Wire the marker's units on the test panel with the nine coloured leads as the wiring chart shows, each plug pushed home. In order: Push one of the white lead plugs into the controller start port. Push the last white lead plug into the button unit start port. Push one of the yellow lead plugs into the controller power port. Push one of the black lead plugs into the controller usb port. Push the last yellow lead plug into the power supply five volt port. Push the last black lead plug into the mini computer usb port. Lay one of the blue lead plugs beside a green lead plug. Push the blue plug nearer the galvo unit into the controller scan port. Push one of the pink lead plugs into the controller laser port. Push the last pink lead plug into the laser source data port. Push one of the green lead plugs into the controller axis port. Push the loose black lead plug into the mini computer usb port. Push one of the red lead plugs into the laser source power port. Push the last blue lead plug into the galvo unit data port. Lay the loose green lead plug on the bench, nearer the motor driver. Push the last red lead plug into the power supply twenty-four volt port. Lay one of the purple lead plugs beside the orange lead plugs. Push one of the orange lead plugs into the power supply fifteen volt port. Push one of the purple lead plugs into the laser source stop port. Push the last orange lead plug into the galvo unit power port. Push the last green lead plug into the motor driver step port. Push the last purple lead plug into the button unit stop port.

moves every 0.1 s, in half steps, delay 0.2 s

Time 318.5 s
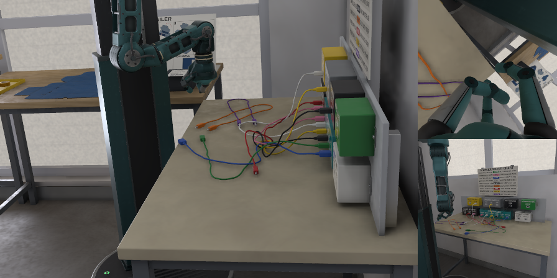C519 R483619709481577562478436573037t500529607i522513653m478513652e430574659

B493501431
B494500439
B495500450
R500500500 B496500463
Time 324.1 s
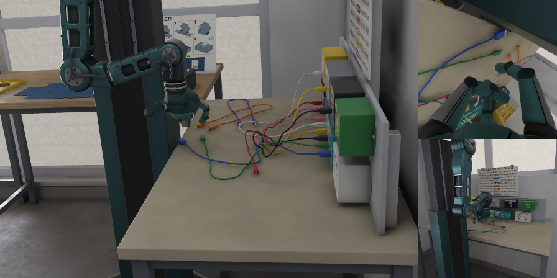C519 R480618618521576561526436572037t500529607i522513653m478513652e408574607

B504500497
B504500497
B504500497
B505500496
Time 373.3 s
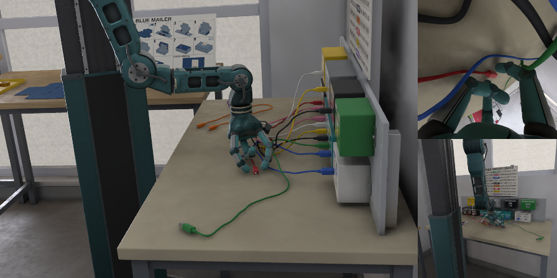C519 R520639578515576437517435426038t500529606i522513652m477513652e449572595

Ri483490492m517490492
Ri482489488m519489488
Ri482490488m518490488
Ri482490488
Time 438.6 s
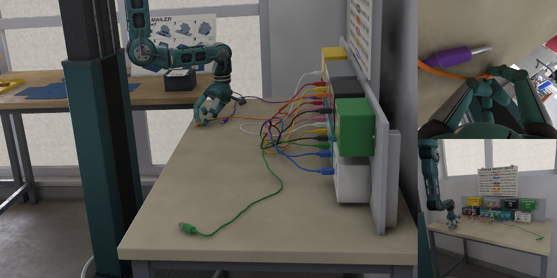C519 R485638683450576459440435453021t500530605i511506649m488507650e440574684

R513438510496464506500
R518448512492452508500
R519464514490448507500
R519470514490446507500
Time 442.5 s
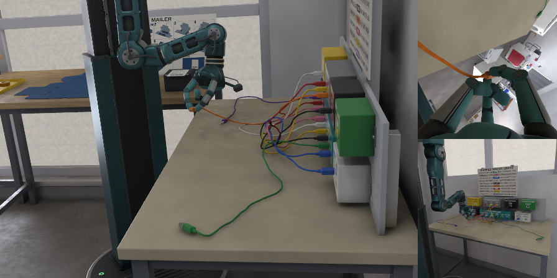C519 R481613635456562435465421449021t500530605i511506649m488507650e435574669

B506499420
B505499424
B505499428
B505500433
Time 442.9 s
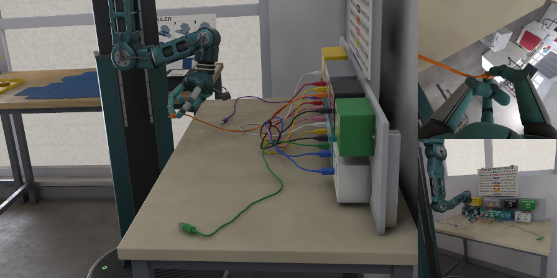C519 R466613621440562449452421461021t500530605i511506649m488507650e431574666

B505500438
B504500443
B504500449
B503500456
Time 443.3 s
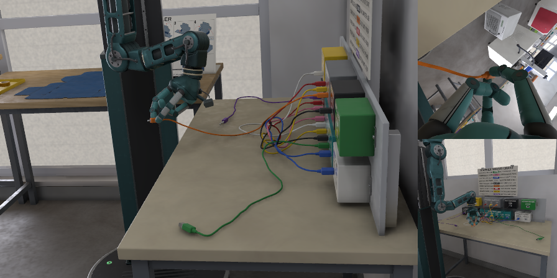C519 R454613614431562462446421471021t500530605i511506649m488507650e428574665

B503500463
B502500471
B501500479
R502500499 B501500486
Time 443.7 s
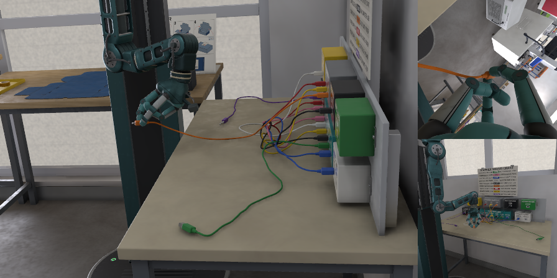C519 R445613610427562470442421478021t500530605i511506649m488507650e426574664

R503500501
B505500504
B515500515
B528500527
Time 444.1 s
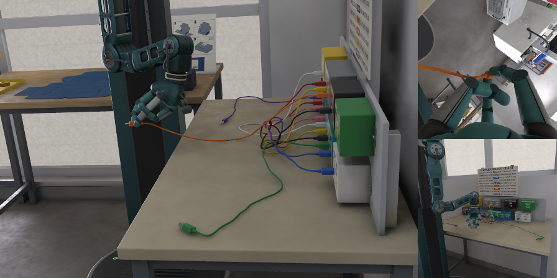C519 R443613609426562473442421480021t500530605i511506649m488507650e425574663

B539501537
B549502548
B557503555
B563503559
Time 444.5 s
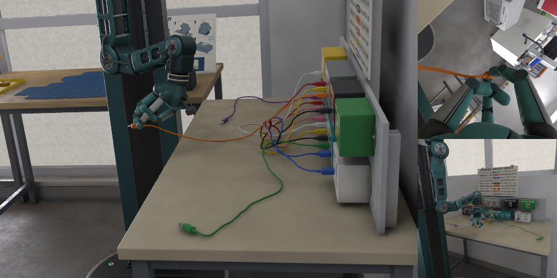C519 R447613598429562467444421475021t500530605i511506649m488507650e425574648

B566504561
R503500501 B567504563
B566504561
B563503558
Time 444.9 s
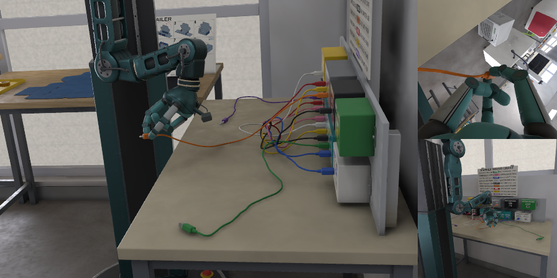C519 R459613575436562455449421465021t500530605i511506649m488507650e429574620

B558503553
B550502547
B541502538
B530501528
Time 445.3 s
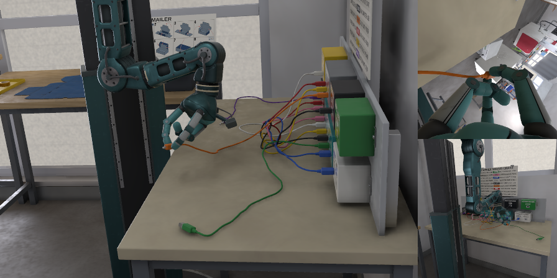C519 R474613555444562445455421457021t500530605i511506649m488507650e437574595

B518501516
R497498503
hold
hold
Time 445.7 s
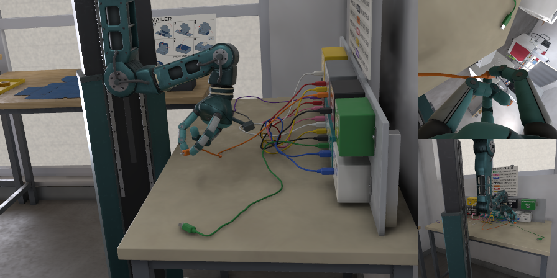C519 R482613547448562441459421454021t500530605i511506649m488507650e441574587

hold
hold
hold
hold
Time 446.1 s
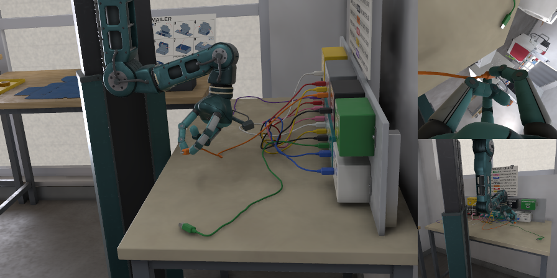C519 R482613548448562441458421454021t500530605i511506649m488507650e441574587

hold
R506502498500486500500
R517504493502472499500
R525508487502456499500
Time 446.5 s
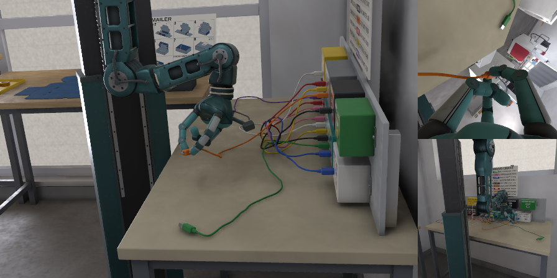C519 R482613548448562441458421454021t500530605i511506649m488507650e441574587

R531510480504442498500
R533510480504436498500
R534510479504436498500
R534512477504436498500
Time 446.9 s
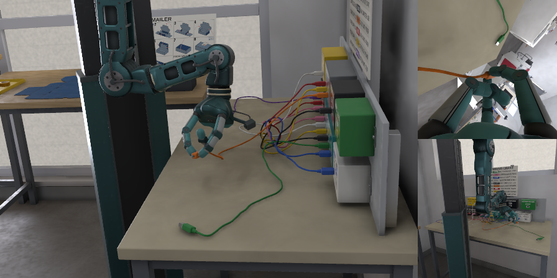C519 R488615544472563428477423441021t500530605i511506649m488507650e435574588

R533512475502436499500
R534510477503440501500
R534510479503442501500
R537510480503442501500
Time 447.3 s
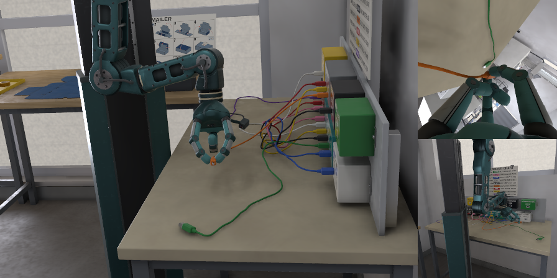C519 R496617539507565424506424435021t500530605i511506649m488507650e431573591

R543512484505440502500
R556514489505438502500
R567516493503438503500
R573518497504436505500
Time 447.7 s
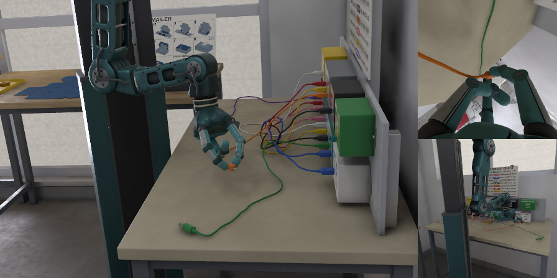C519 R504619536533567434530426440021t500530605i511506649m488507650e432573593

R576518500505436507500
R579520501505436507500
R581520500505438507500
R589524495502446506500
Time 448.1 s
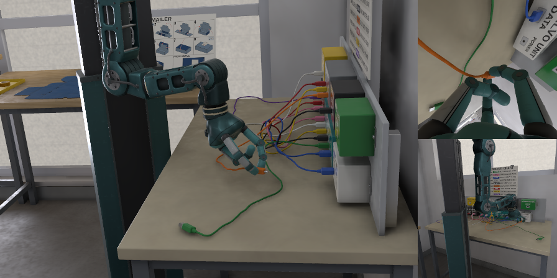C519 R522624536558571461559430461021t500530605i511506649m488507650e445575587

R594528491502456506500
R581528492502474504500
R560524494
R535516496
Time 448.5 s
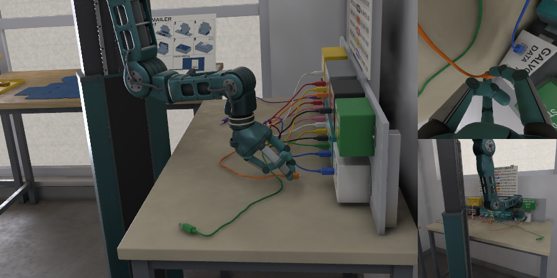C519 R539629536565574483571433481021t500530605i511506649m488507650e458573578

R518508497
R506502499
hold
hold
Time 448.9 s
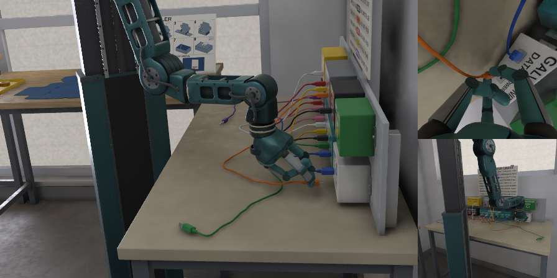C519 R548633535565574486573433484021t500530605i511506649m488507650e467571574

hold
hold
R503502501498500501500
R504502505
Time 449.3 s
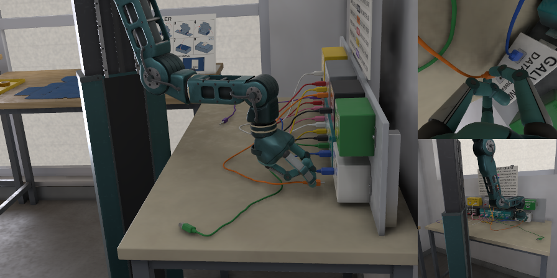C519 R548632535565574486573433484021t500530605i511506649m488507650e467571574

R504502505498500501500
R503500503
hold
hold
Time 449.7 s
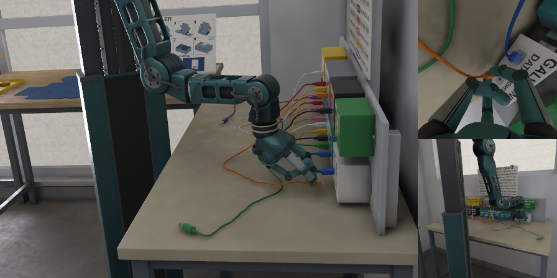C519 R549633536565574485573433485021t500530605i511506649m488507650e467571574

hold
hold
hold
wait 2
R501500497498502501500
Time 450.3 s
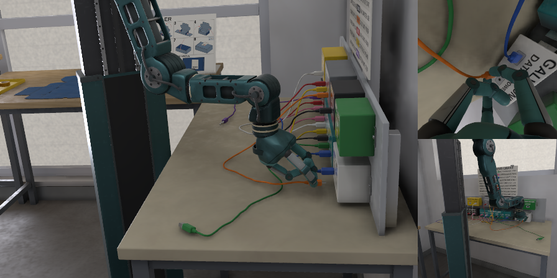C519 R549633536565574485573433485021t500530605i511506649m488507650e467571574

R504498494
R506496493
R505496491500502500500
R503498492
R503498492
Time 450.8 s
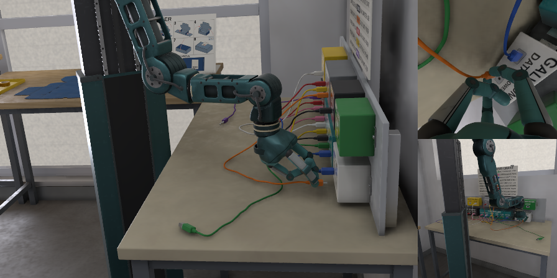C519 R550632535565575484573433485021t500530605i511506649m488507650e468571573

R505496491
R505496491498502501500
R505496491
R506498493
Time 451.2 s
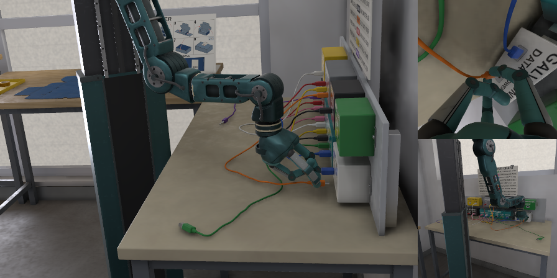C519 R551632533565574483573433484021t500529605i511506649m488507650e470570573

R505498491500502500500
R503498492
R506498493
R508498494
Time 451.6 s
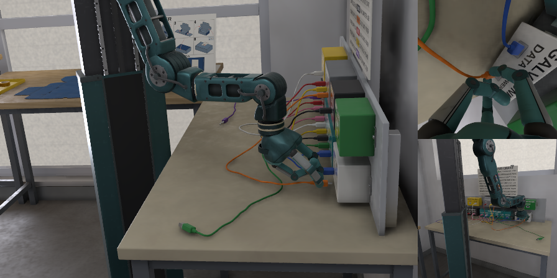C519 R552631531564575482573433483021t500530605i511506649m488507650e471570572

R509500496
R509500496
R510500498
R510498498
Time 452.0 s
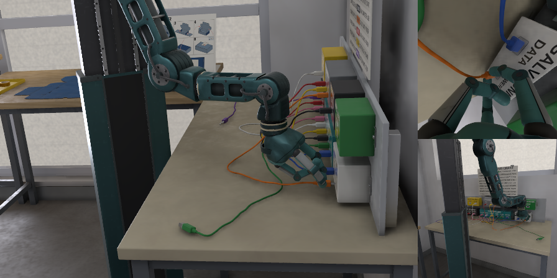C519 R554631530564575482573434483021t500530605i511506649m488507650e473569571

R512498497
R516500496
R517500495
R519500494
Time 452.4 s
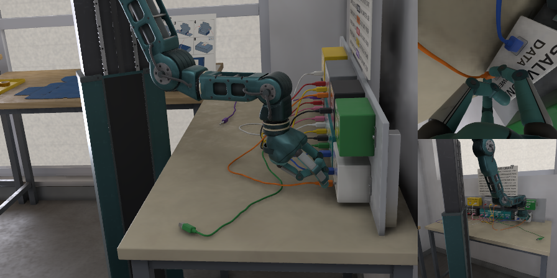C519 R555631530564575482573434483021t500530605i511506649m487507650e474568570

R521498493
R525498493t500500501
R527498493t500500502
R529498492
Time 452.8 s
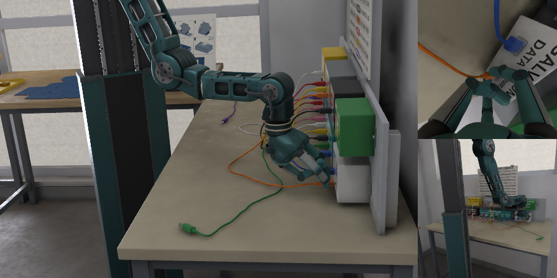C519 R555631530563575482573434483021t500530605i511506649m487507649e476568569

R527500493
R504502498500500500500 B500500500
Rt500500498
R506502498
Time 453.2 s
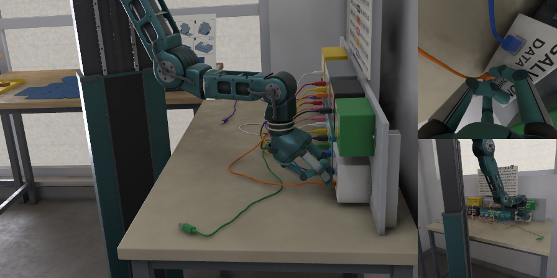C519 R557631530563575482573434483021t500530607i510506648m487507649e476567569

hold
hold
hold
R506500498t500500501i487493492m514492492
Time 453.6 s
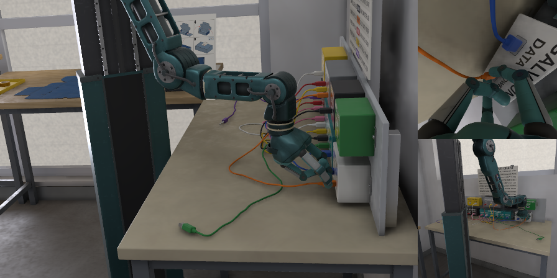C519 R556631530563575482574434483021t500530605i511506649m487508649e476567569

Ri509505498m491505498
R506500498497500499500t500500501
Ri509505498m491505498
Ri512507500m491505501
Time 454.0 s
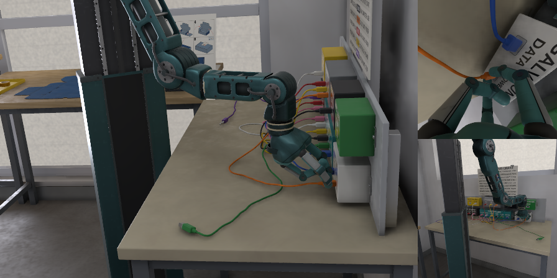C519 R557631530563575482573434483025t500530606i513508647m484509648e476567569

Rt500500499i506504504m497502504
Ri501501504m501500504
Ri493496503m502499503
Ri491495502m502499501
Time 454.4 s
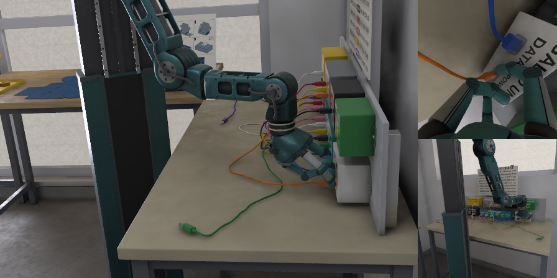C519 R557631530564575482573434484040t500530606i524514648m475514650e476567569

Ri496498503
Rt500500501i502501502
Ri505503501m501500501
Rt500500501i507504500
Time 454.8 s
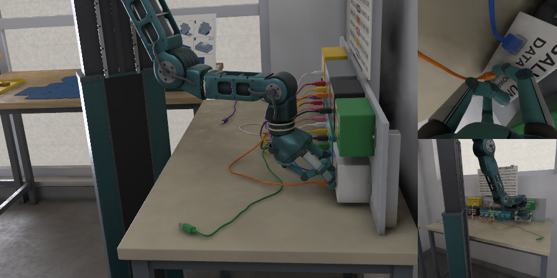C519 R557631530564575482573434484034t500530605i517510652m477513652e476567569

R498496501i510506501
R486482502i511506501
R467466505502504499500i510506501
R437462505501518497500i502501501
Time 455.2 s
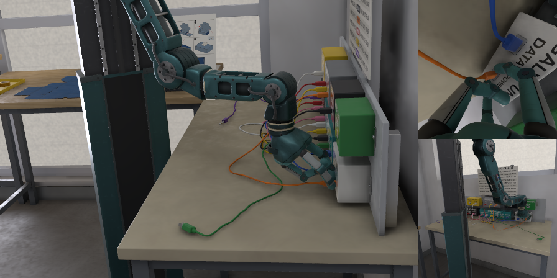C519 R556631530564575482573434484038t500530606i524514652m478513652e475568570

R410466503500536496500i495497500
R403476498500552496500i493496500
R410484493500560496500i494497499
R415490490498564496500
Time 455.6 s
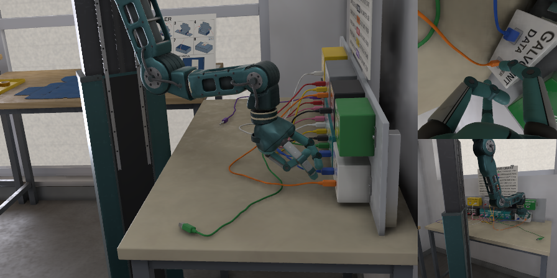C519 R542623530561574471568433471041t500530606i527515653m478513652e461573577

R419492489498566494500i498499500
R424492489496566495500
R425490488497566497500
R438492487499564498500
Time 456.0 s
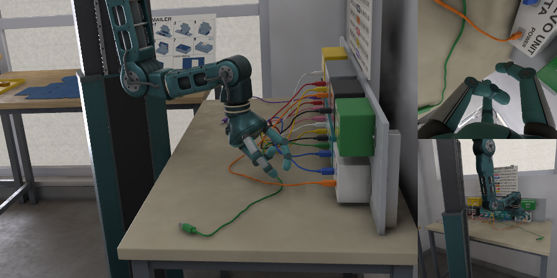C519 R524621527544571445545430445038t500530606i523513652m478513652e450574584

R450496484499564498500
R464498483500566500500
R474500481503566501500
R478500479504566500500
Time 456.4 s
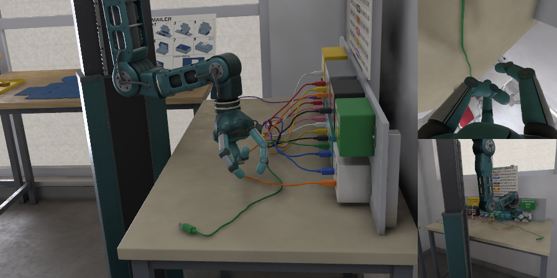C519 R511619524515570430514429431037t500530606i522513653m478513652e449575584

R477500477504564498500
R477500477502564499500
R477500477502564499500
R476500475504566498500
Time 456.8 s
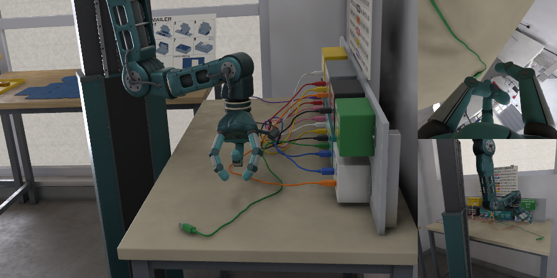C519 R505619519482572433481431431037t500530606i522513653m478513652e457574579

R476500473504566498500
R476500473502564499500
R475500472502564499500
R475500472501564497500
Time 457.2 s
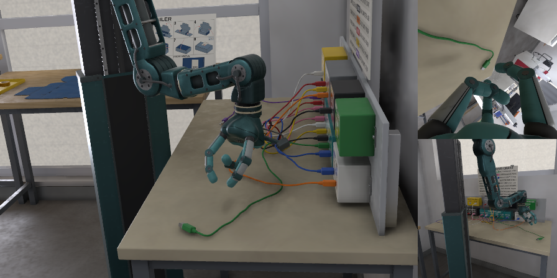C519 R499619514454573450450432446037t500530606i522513653m478513652e465571572

R477500471501564497500
R481502471501564497500
R483502470501564497500
R485502469501564497500
